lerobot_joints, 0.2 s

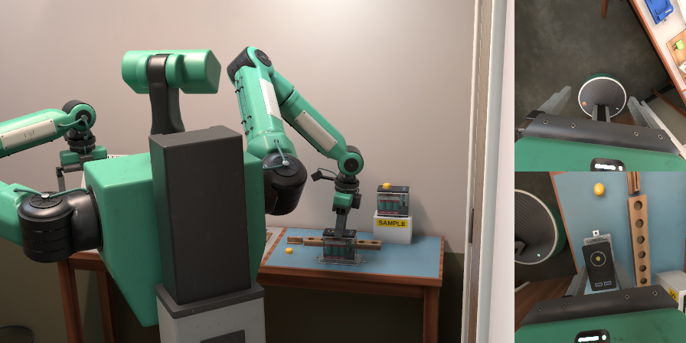R joints 124 10 121 121 76 51 15, 333 -556 93, 9 10 -99, 76 -65 0, 49. L joints 102 36 -82 117 -74 99 -97, 461 112 279, 0 0 -100, 0 -100 0, 110. Torso joints 530. Camera -1248 378 806, 88 -38 -28, -41 -91 -5
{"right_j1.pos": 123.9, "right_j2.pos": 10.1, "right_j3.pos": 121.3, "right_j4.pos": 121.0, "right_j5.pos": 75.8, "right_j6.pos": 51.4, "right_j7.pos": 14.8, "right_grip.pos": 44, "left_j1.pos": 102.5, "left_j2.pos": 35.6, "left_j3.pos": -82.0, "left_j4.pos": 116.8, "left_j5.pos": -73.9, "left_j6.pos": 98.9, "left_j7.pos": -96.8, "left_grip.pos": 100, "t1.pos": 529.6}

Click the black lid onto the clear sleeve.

{"right_j1.pos": 123.3, "right_j2.pos": 10.4, "right_j3.pos": 122.2, "right_j4.pos": 121.0, "right_j5.pos": 76.5, "right_j6.pos": 50.9, "right_j7.pos": 14.6, "right_grip.pos": 36, "left_j1.pos": 102.7, "left_j2.pos": 35.3, "left_j3.pos": -81.9, "left_j4.pos": 116.4, "left_j5.pos": -73.6, "left_j6.pos": 99.2, "left_j7.pos": -96.9, "left_grip.pos": 100, "t1.pos": 527.2}
